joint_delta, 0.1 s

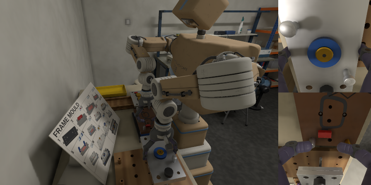R joints 98 -11 -106 95 -59 1 17, 287 69 90, 0 23 -97, -100 1 0, 39, tips 0 -28 130, 0 28 131. L joints 111 41 -125 130 -64 -2 -6, 296 282 93, 0 0 -100, 100 0 0, 113, tips 0 65 147, 0 -65 147. Torso joints 509. Base. Camera 469 676 605, -19 -86 -47, -98 21 0

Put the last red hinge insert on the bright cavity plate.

R490496493491508490493501t500500500i500500500 L505501502502497506502485t500450497i500575484 B500500500
